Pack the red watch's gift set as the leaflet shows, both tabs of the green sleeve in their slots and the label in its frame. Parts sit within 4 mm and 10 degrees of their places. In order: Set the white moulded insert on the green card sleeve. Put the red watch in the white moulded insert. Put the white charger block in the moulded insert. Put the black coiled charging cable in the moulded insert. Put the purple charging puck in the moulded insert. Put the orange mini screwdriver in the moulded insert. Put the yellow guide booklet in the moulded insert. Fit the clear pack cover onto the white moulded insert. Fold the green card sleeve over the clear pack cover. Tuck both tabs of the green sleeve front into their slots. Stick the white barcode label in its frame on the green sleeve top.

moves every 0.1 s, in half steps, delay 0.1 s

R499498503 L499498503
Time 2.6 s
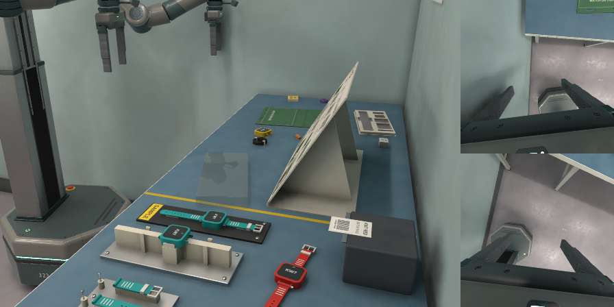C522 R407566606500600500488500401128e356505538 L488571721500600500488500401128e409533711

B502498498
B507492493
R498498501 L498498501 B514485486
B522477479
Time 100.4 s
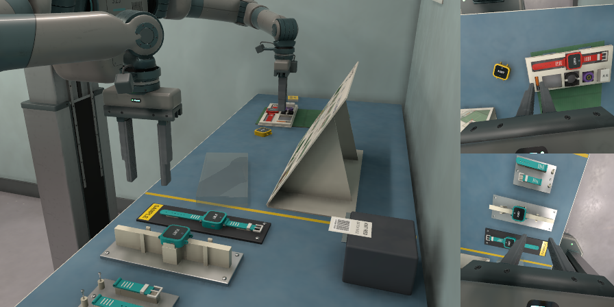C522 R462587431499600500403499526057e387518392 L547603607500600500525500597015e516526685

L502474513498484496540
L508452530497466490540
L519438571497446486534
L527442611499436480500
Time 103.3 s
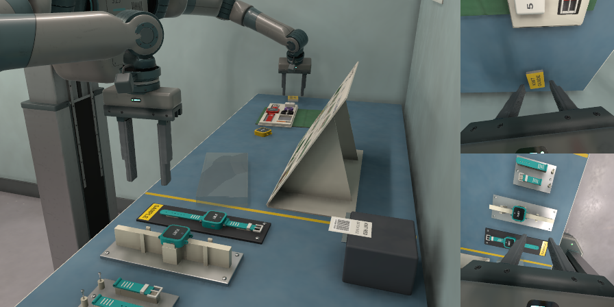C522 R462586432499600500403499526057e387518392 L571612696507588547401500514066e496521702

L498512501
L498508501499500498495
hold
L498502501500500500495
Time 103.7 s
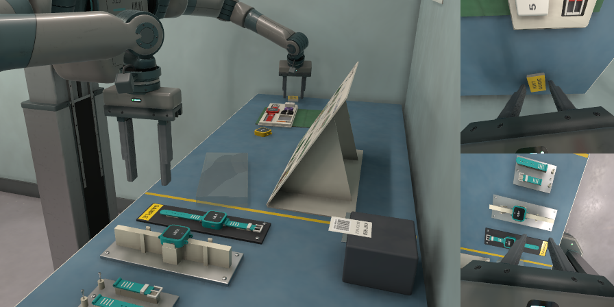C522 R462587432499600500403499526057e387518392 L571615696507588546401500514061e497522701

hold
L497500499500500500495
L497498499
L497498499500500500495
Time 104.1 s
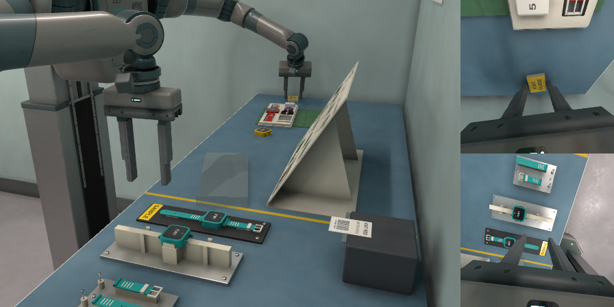C522 R462587432499600500403499526057e387518392 L571615696506588546401500514051e497522701

hold
L498498501500500500495
hold
L498498501500500500495
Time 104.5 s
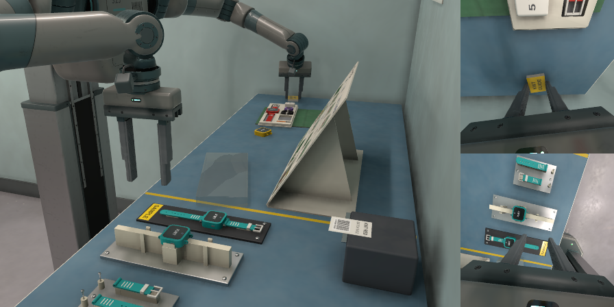C522 R462587432499600500403499526057e387518392 L571615696506588546401500514043e497522701

hold
L497496499
L499492498
L499484498
L498472501
L498462501
L498460501
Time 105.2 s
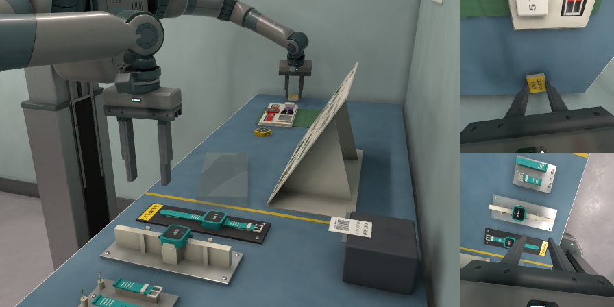C522 R462587432499600500403499526057e387518392 L571613695506588546401500514043e497522701

L497466499
L497478499
hold
hold
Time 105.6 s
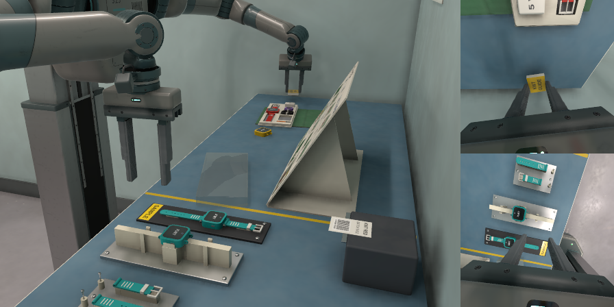C522 R462586432499600500403499526057e387518392 L571608696506588546401500514043e496520702

L498496501
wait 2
L496472491500502500500
L493446477500504500500
L484422439
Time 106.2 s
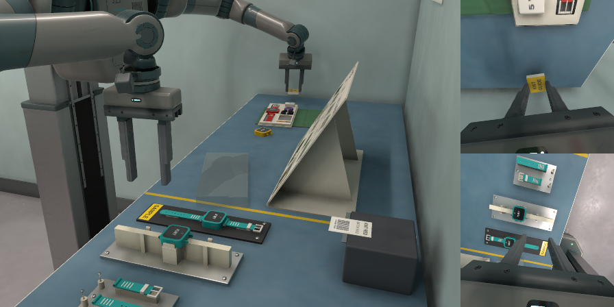C522 R462587432499600500403499526057e387518392 L571607695506588546401500514043e496520703

L474418401500504500500
L466436365500506500500
L461458346500506500500
L458480336500506500500
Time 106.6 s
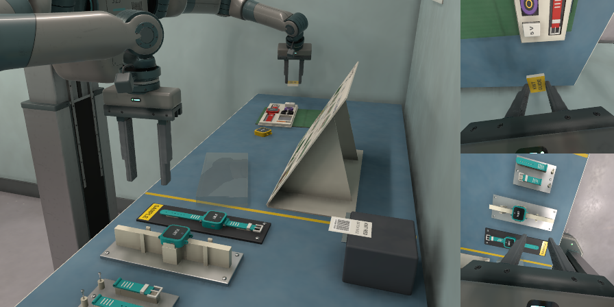C522 R462586432499600500403499526057e387518392 L568595682508588546401500517043e496518702

L456492332500506500500e576522441
L456498330501506502500
L456500330501506502500
L456508330500506500500e595530403
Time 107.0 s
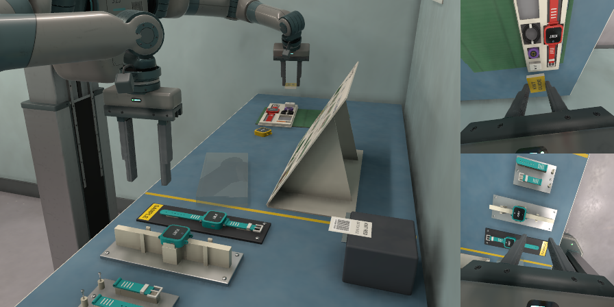C522 R462586431499600500403499526057e387518392 L562593655510588546402501521043e507522694

L456520335498506501500e594516397
L462544356e589498395
L469564386498504501500e574498404
L480570427e547508433
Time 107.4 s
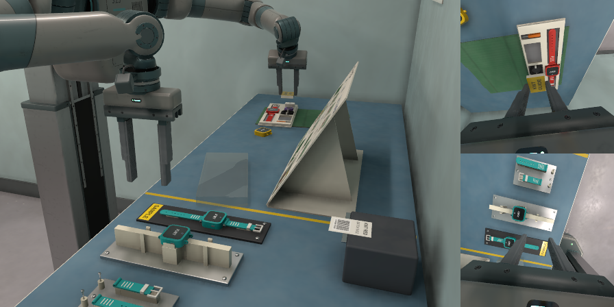C522 R462587431499600500403499526057e387518392 L555596628512588546403500524043e523525678

L489564463e525516459
L494550487498502501500e508522480
L496536497e503516492
L497524499
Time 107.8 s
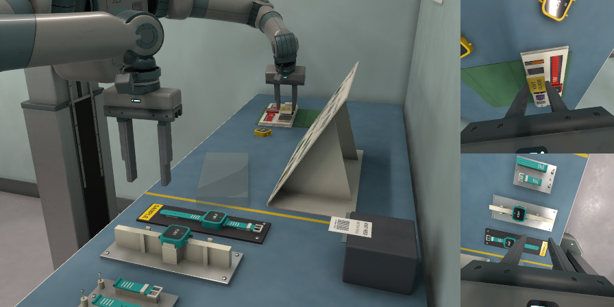C522 R462587431499600500403499526057e387518392 L553606619512588546403500525043e529527669

L498514501
L498508501
hold
hold
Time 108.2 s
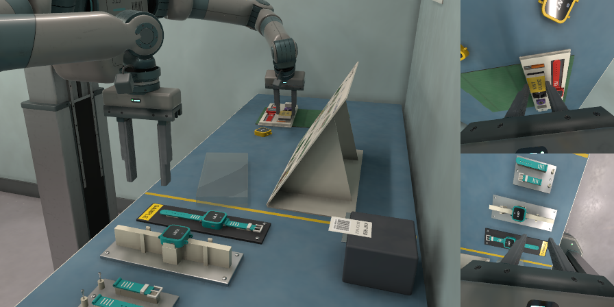C522 R462587431499600500403499526057e386518392 L553610619512588545403500525043e529528669

hold
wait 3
L499500503493500495500
L499502503488500488500
L497504504488500488500
